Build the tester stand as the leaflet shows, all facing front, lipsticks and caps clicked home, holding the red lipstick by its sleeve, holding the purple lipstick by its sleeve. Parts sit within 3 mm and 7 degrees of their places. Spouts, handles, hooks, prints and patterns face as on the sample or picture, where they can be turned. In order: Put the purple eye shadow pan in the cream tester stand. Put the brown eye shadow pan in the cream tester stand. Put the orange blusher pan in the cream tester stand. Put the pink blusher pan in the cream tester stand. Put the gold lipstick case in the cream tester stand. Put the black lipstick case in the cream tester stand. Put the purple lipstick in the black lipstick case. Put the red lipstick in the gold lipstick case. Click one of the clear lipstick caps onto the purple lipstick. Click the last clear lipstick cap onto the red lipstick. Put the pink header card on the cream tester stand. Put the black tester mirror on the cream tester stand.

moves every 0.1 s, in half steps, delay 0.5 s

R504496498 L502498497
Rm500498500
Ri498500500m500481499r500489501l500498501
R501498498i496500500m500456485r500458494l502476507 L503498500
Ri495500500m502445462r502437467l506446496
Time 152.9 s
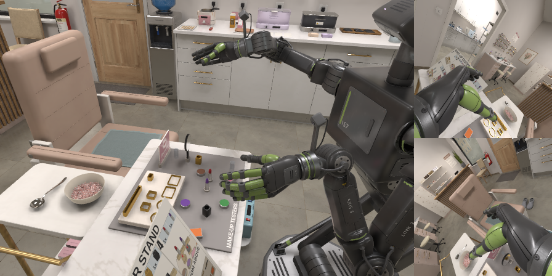C533 R497573492411534468471514595096t515488623i521606624m504606625r487607622l472604602e580580546 L520599371414529542548517586096t515512623i521394624m504394625r487393622l472396602e606655348

Rm502459456r503449447l507439468
Ri498500500m502482469r502477457l505461455
Rl501489465
Rm500499494r500500496l500500486
Rm500500495r500500498l501500497
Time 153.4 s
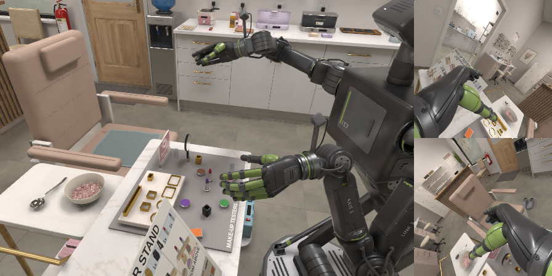C533 R497573492411534468471514595086t515488623i518605624m504572617r487577620l473589608e580580546 L520599371414530542548517586096t515512623i521394624m504394625r487393622l472396602e606655348

R504492498r500500498l501500498 L502492497
R504476498r500500498e500482500 L502478497e500482500
R502460497r500500498e500462500 L504462498e502464501
R502450497r500500498l500500498e500454500 L503452500e500454500
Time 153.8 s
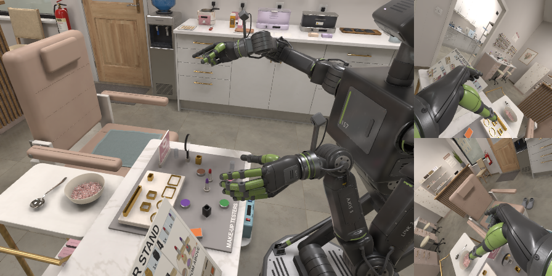C533 R497573492411534468471514595072t515488623i516605624m506543578r490539571l478538564e580580546 L520599371414529542548517586096t515512623i521394624m504394625r487393622l472396602e606655348

R502456497e500458500 L501456498e500458500
R503464500e502462501 L502464497e507462500
R503480500r500501499l500501499e502478501 L504480498e508480499
hold
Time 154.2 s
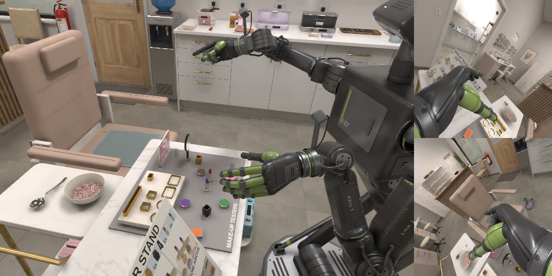C533 R498570492411534468471514595072t515488623i515605624m506543574r490539569l479538562e579579546 L520596371414529542548517586096t515512623i521394624m504394625r487393622l472396602e605654348

hold
hold
hold
L501498498
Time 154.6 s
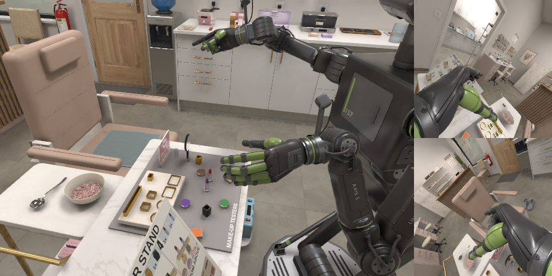C533 R497561492411534468471514595072t515488623i515605624m506543574r490539567l479538560e580569546 L520588371414529542548517586096t515512623i521394624m504394625r487393622l472396602e605644348

B500497506
B502490519
L503498500 B503481536
B505474550
B506469561
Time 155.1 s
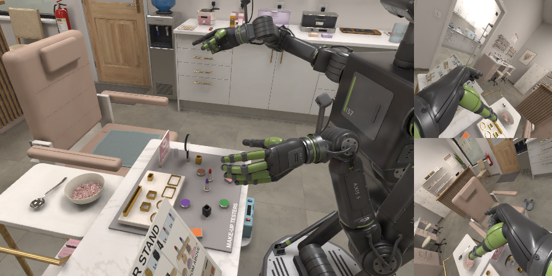C533 R497561492411534468471514595072t515488623i515605624m506543574r490540566l479539559e580569546 L520588371414529542548517586096t515512623i521394624m504394625r487393622l472396602e606644348

B507465567
B508464570
B508465569
B507468563
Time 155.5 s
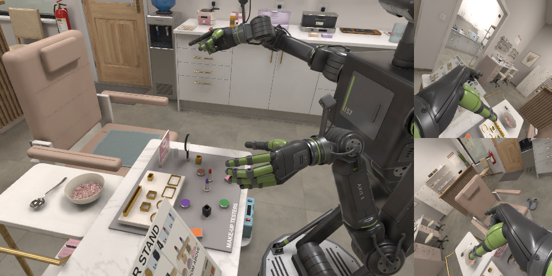C533 R493561487413534463466514593072t515488623i515605624m506543574r490540566l479539559e572569546 L523588367412529538543516589096t515512623i521394624m504394625r487393622l472396602e609644350

B505473553
B504480540
B502487526
hold
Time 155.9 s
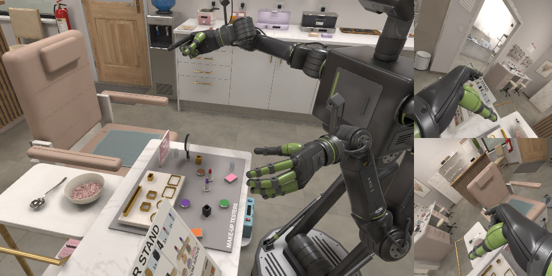C533 R478561472422534447449514585072t515488623i515605624m506543574r490540566l479539559e545569544 L530588360406529520525517595096t515512623i521394624m504394625r487393622l472396602e619644359

hold
hold
hold
hold
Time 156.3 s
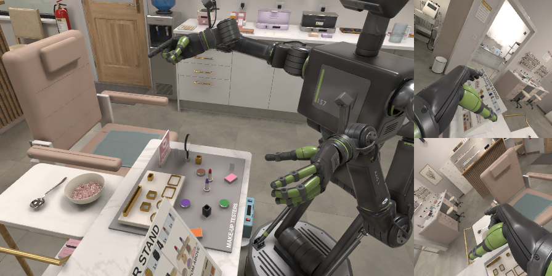C533 R468562456432534435436514575072t515488623i515605624m506543574r490540566l479539559e522569538 L538588355405530504509517598096t515512623i521394624m504394625r487393622l472396602e626644368

hold
hold
hold
hold
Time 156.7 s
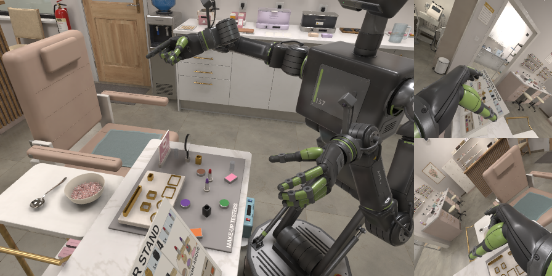C533 R468561454433534434434514574072t515488623i515605624m506543574r490540566l479539559e520568537 L540588354404529502507517598096t515512623i521394624m504394625r487393622l472396602e627644369

hold
R504500498500498500500
R506506492498496496500
R507516483497492491500
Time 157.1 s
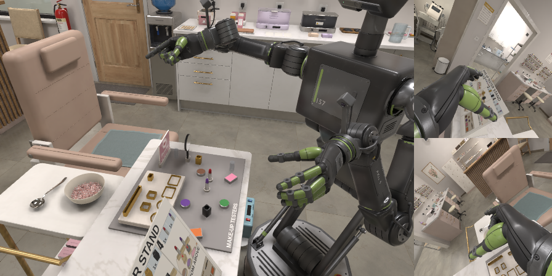C533 R468562454433534434434514574072t515488623i515605624m506543574r490540566l479539559e520569538 L539588354404530502508517598096t515512623i521394624m504394625r487393622l472396602e626644369

R510524475498488486500
R515532469495486482500
R522538462492482477500
R528544456489478473500 L503498500
